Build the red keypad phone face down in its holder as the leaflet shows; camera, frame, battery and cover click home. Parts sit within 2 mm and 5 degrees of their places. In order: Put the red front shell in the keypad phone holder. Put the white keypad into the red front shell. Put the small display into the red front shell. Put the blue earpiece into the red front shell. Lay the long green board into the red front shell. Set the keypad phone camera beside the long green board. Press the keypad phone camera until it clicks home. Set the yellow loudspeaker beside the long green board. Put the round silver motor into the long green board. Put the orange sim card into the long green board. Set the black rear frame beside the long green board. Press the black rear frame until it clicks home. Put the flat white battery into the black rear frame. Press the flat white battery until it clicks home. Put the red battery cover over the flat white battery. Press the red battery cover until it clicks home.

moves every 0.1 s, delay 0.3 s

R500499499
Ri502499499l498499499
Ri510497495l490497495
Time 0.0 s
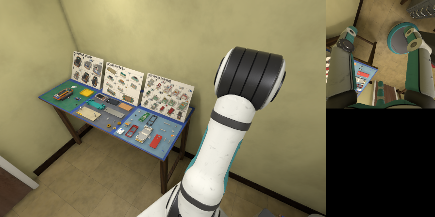C543 R581675381500600500419500441158t500410647i585472647m553573647r447573647l415472647e542542318

Ri519494489l481494489
Ri518494489l482494489
Ri516495489l484495489
Ri512496491l488496491
hold
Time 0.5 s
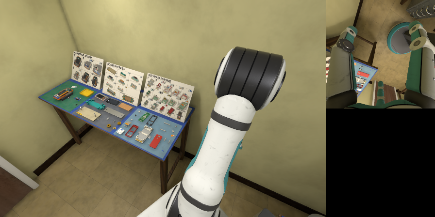C543 R581675381500600500419500441158t500410647i598468640m553573647r447573647l402468640e542542318

hold
hold
B501501498
B503505494
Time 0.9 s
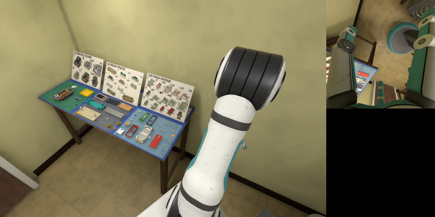C543 R581675381500600500419500441158t500410647i612463629m553573647r447573647l388463629e542542318

B507511489
B511516483
B515521477
B518525472
B522530467
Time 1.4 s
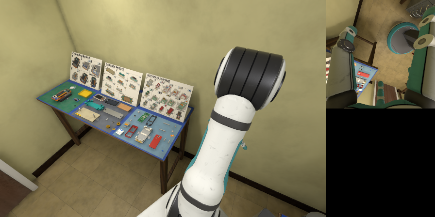C543 R580675381500600500419500441158t500410647i613463629m553573647r447573647l387463629e541542318

R499500500 B525534461
B528538456
B531542452
B534546449
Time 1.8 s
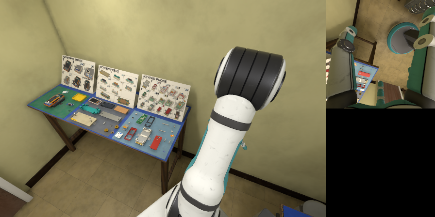C543 R580675381500600500419500441158t500410647i613463629m553573647r447573647l387463629e542542318

B536549445
B538551442
B540553439
B542555436
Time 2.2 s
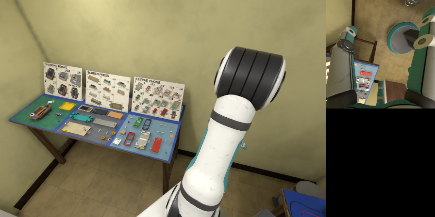C543 R580675381500600500419500441158t500410647i613463629m553573647r447573647l387463629e542542318

B544556435
B545557434
B545558433
B544558432
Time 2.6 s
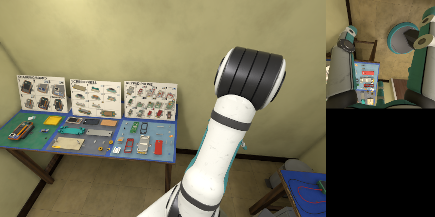C543 R580675381500600500419500441158t500410647i613463629m553573647r447573647l387463629e542542318

B544558433
B544557434
B543556435
B542555437
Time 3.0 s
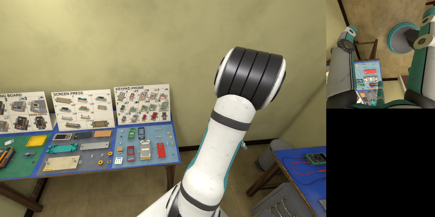C543 R581675381500600500419500441158t500410647i613463629m553573647r447573647l387463629e543542318

B540553440
B538550442
B536548445
B533545449
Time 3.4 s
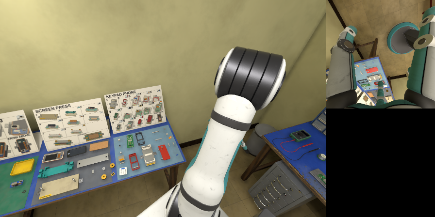C543 R581675381500600500419500441158t500410647i613463629m553573647r447573647l387463629e543542318

B530541453
B527537458
B524533463
B521529467
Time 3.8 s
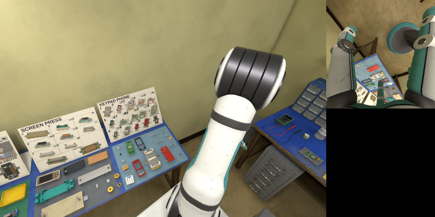C543 R581675381500600500419500441158t500410647i613463629m553573647r447573647l387463629e543542318

B518525472
B514520478
B510515484
B506509489
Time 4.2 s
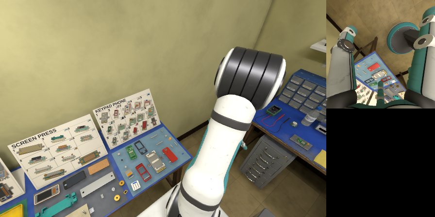C543 R581675381500600500419500441158t500410647i613463629m553573647r447573647l387463629e543542318

B503504495
hold
hold
hold
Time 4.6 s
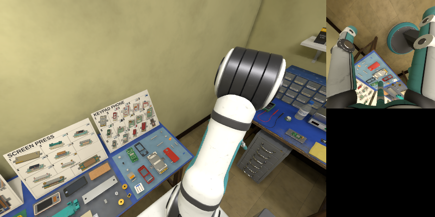C543 R581675381500600500419500441158t500410647i613463629m553573647r447573647l387463629e543542318

hold
R490496500500504500500t500501500m499499500r501499500
R479492502500510500500t500505500m497496500r503496500
R462487505500517500500t500508500m496494500r504494500
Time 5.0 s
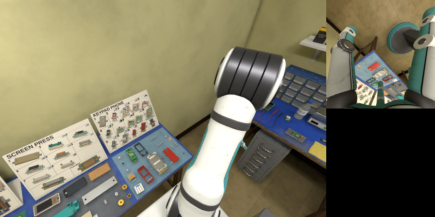C543 R581675381500600500419500441158t500410647i613463629m553573647r447573647l387463629e542542318

R449482506500523500500t500510500m495493500r505493500
R443480507500526500500t500510500m494492500r506492500
R441480507500527500500t500508500m494491500r506491500
R441479507500527501500t500506500m494491500r506491500
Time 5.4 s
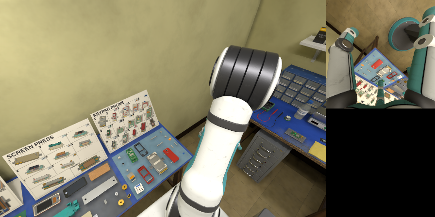C543 R572672382500600500412500453154t500415647i613463629m550569647r450569647l387463629e538540315

R441479507500527501500t500505500m494491500r506491500
R442480508500528501500t500506500m493491500r507491500
R443480508500527501500t500506500m493491500r507491500
R450482506500523501500t500507500m493491500r507491500
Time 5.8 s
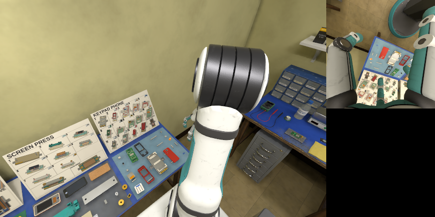C543 R547663386501600500400501491129t500426647i613463629m543558647r457558647l387463629e528536308

R459485505500519501500t500508500m494491500r506491500
R472490504500514501500t500509500m493491500r507491500
R484494503500508501500t500509500m493491500r507491500
R494497501500503501500t500508500m493491496r507491496
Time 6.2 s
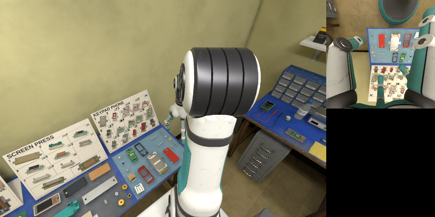C543 R523655389501600500405501530106t500434647i613463629m535547647r465547647l387463629e523535304

Rt500509500m494491493r506491493
Rt500510500m498496497r502496497
Rt500510497m498497496r502497496
Rt500511494m499499498r501499498
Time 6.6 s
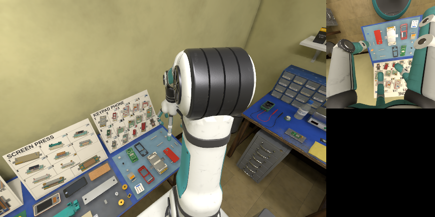C543 R514652390501600500410501544081t500445647i613463629m526537646r474537646l387463629e521535304

Rt500504497
Rt500504496
R501499499t500502500m499498499r501498499
Rt500509497i498501502m496494497r504494497l502501502
